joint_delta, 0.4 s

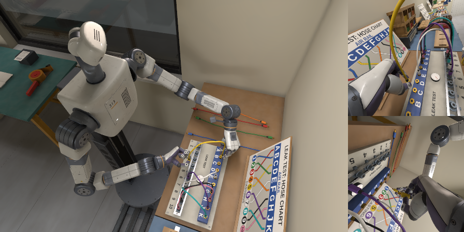R joints -7 18 -27 123 38 -34 -105, 467 -15 163, 95 17 -27, -18 98 0, 0, tips 17 36 106, 19 57 108, 6 45 62, -10 43 56, -22 41 51. L joints 37 21 -26 81 67 -74 -17, 593 88 140, -21 -32 -92, -70 71 -9, 1, tips 15 -37 124, 15 -60 125, 7 -45 63, -10 -43 56, -22 -42 51. Torso joints 848. Base. Camera 676 -446 1203, -31 50 -81, 90 43 -8

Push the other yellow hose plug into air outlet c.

R412372519465298560544500t505525482i506474479m500499501r500499500l501500501 L488491492487495517482499t504480493i504519492m500501500r500500500l501500500 B500500500
